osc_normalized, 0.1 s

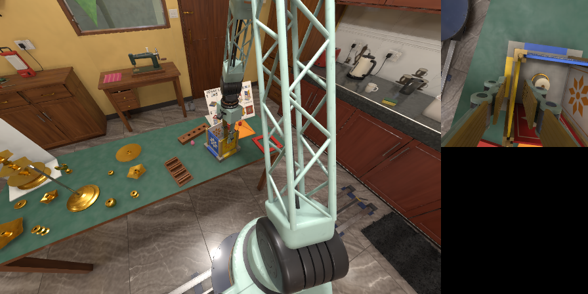R 626 -138 934, 0 0 -100, 97 23 0, 30. Camera 51 177 1585, 60 -28 -75, -42 -91 0

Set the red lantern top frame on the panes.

[0.000, 0.000, 0.056, 0.000, 0.000, 0.000, 0.66]
